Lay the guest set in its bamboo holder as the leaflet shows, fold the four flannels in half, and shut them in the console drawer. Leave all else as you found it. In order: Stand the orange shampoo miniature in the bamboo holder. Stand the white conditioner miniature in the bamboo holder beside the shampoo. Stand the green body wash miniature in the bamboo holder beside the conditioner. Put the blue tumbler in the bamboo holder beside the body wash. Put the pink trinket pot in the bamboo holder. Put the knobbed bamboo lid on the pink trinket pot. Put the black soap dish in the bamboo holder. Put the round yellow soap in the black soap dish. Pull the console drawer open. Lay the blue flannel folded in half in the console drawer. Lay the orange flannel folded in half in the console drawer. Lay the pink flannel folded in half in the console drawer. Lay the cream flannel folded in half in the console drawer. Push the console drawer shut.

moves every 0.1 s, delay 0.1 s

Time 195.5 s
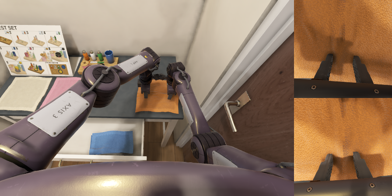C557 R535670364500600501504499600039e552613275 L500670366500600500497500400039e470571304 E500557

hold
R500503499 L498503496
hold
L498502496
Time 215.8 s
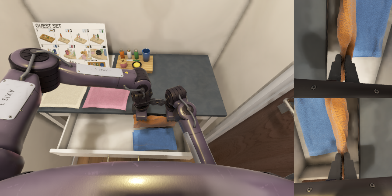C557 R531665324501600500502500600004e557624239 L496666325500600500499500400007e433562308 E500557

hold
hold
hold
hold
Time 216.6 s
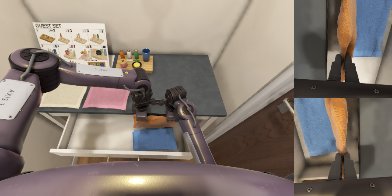C557 R531665324501600500502500600004e557624239 L496666325500600500499500400007e433562308 E500557

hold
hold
R500502500 L500501500
R501505502 L500504502
R501507503 L500508503
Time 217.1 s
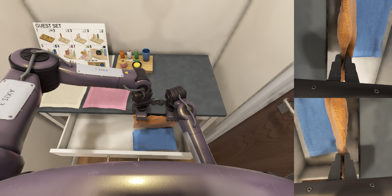C557 R531666324501600500502500600004e557624239 L496666325500600500499500400007e433562309 E500557

R500509502 L500510502
R500511498 L499510499
R500511494 L499510496
R500509490 L499510492
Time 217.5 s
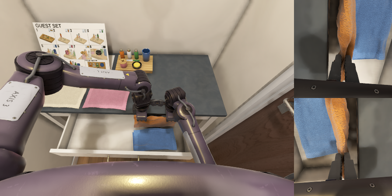C557 R531670325501600500502500600004e558624239 L496670326500600500499500400007e434564308 E500557

R500508489 L500508489
R500508488 L500507488
R500508488 L499507488
R500508488 L499507488
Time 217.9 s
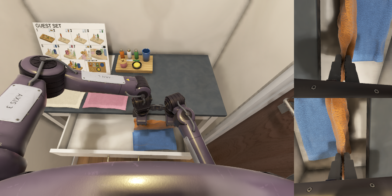C557 R531674321501600500502500600004e559624235 L496675322500600500499500400007e434567308 E500557

R499507489 L499507488
R500507488 L499508488
R500508488 L500508488
R500508488 L500507489
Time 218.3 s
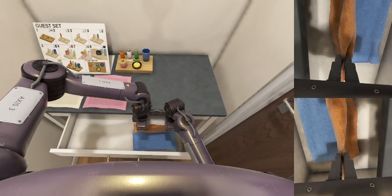C557 R531678316501600500502500600004e561623231 L496678317500600500499500400007e434570307 E500557

R500508488 L499507489
R499508489 L499508488
R499508489 L499508488e501504499
R500508489 L500508489e502504499
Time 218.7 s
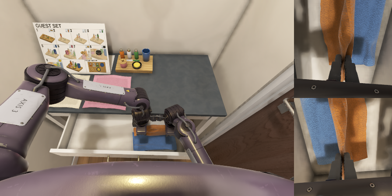C557 R530682311501600500502500600004e563623227 L495682312500600500499500400007e433572306 E500557

R500508488 L500508489e501504499
R500508488 L499508489
R500508489 L499508489
R500509489 L499508489
